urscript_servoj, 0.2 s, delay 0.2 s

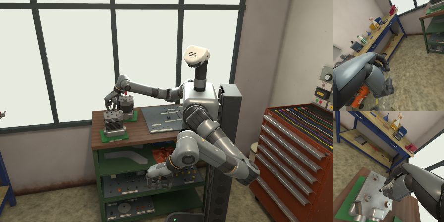R joints 28 54 -15 105 51 -79 18, 626 -316 212, -3 -2 -100, 98 20 -4, 2, tips 16 33 123, 25 60 125, 6 45 64, -14 42 57. L joints -48 36 78 139 98 -93 -20, 217 511 284, 0 0 -100, -98 19 0, 10, tips 18 -28 107, 26 -65 109, 6 -44 75, -13 -40 67. Torso joints 727. Camera 150 1247 957, 5 -90 -43, -100 -7 2
servoj([0.4896, 0.9376, -0.2551, 1.8323, 0.8940, -1.3735, 0.3130]) # right
rq_move(249) # right
set_thumb([0.016, 0.033, 0.123]) # right
set_index([0.025, 0.060, 0.125]) # right
set_middle([0.006, 0.045, 0.064]) # right
set_ring([-0.014, 0.042, 0.057]) # right
servoj([-0.8302, 0.6299, 1.3589, 2.4227, 1.7111, -1.6172, -0.3449]) # left
rq_move(228) # left
set_thumb([0.018, -0.028, 0.107]) # left
set_index([0.026, -0.065, 0.109]) # left
set_middle([0.006, -0.044, 0.075]) # left
set_ring([-0.013, -0.040, 0.067]) # left
set_torso([0.727])

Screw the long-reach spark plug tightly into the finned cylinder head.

servoj([0.4784, 0.9354, -0.2519, 1.8354, 0.8886, -1.3638, 0.3116]) # right
rq_move(255) # right
set_thumb([0.019, 0.045, 0.120]) # right
set_index([0.024, 0.050, 0.121]) # right
set_middle([0.006, 0.044, 0.064]) # right
set_ring([-0.013, 0.042, 0.057]) # right
servoj([-0.8304, 0.6293, 1.3599, 2.4235, 1.7118, -1.6176, -0.3448]) # left
set_thumb([0.018, -0.028, 0.108]) # left
set_index([0.025, -0.065, 0.109]) # left
set_middle([0.006, -0.044, 0.074]) # left
